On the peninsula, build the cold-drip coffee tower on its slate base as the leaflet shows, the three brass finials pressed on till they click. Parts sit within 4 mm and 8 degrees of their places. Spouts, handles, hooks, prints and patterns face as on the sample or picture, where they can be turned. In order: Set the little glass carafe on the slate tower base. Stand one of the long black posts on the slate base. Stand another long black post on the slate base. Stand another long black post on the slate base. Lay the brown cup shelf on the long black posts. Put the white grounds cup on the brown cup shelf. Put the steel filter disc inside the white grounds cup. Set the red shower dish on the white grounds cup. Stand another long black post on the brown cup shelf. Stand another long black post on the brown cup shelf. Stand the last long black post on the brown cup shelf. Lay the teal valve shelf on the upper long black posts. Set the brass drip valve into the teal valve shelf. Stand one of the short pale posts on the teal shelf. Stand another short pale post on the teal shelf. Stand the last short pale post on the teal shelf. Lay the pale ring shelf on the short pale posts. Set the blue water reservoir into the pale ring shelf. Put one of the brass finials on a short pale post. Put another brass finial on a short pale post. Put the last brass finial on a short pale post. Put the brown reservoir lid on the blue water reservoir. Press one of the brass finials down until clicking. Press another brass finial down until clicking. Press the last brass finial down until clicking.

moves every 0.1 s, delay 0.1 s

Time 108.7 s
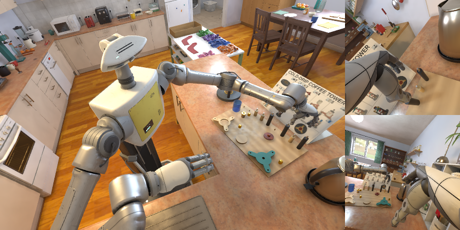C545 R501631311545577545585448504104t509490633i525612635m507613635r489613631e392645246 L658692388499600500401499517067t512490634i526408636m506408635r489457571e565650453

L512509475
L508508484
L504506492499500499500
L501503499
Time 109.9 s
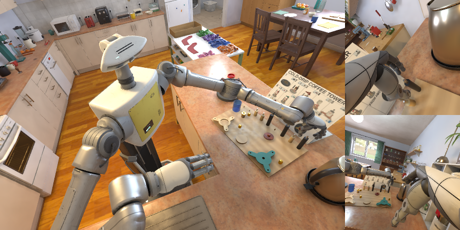C545 R501631311545577546585448504104t509490633i525612635m507613635r489613631e392646246 L663703377500600500402500519048t513481634i526416636m506418635r489457571e566651434

L498515501t501491500i500511500m500511500
L499514501t501491500i500511500m500511500
L499512501t501491500i500511500m500511500
L499508502t501491500i500505500m500505500
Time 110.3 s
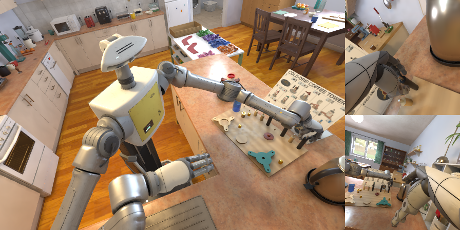C545 R501631311545577546585448504104t509490633i525612635m507613635r489613631e392646246 L663709377500600500402500519026t515471634i526428636m506430636r489457571e565653433

L498504501t500497500i500505500m500504500
L498502501t500502500i500501500m500501500
Lt501489496i499507498m500508497r500500499
Lt503474490i498512495m500513493r500500497
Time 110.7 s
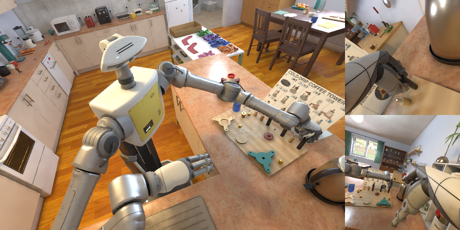C545 R501631311545577546585448504104t509490633i525612635m507613635r489613631e392646246 L663711377500600500402500519018t516468634i526433636m506434636r489457571e565654432

Lt504465484i497517493m499517491
Lt503467485r500500497
Lt503467486i497517494m499517492r500500497
Lt503468486i496518493r500500497
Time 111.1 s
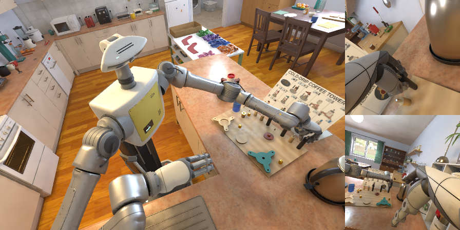C545 R501631311545577546585448504104t509490633i525612635m507613635r489613631e392646246 L663711377500600500402500519012t516464633i526435635m505436635r489457568e565654432

Lt503469486i496518493r500500497
Lt503471487i496517493r500499497
L498498501t502473489i497516494m500515493r500499497
Lt502475490m500514493r500499497
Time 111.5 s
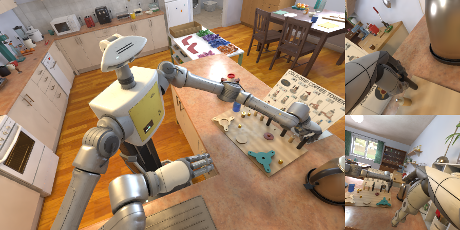C545 R501631311545577546585448504104t509490633i525612635m507613635r489613631e392646246 L663711377500600500402500519012t516464633i526434635m506436635r489456564e565654432

Lt501476490i497515494r500499498
Lt501477491i497514495m499513494
Lt501478492r500498499
L498495501t501477491
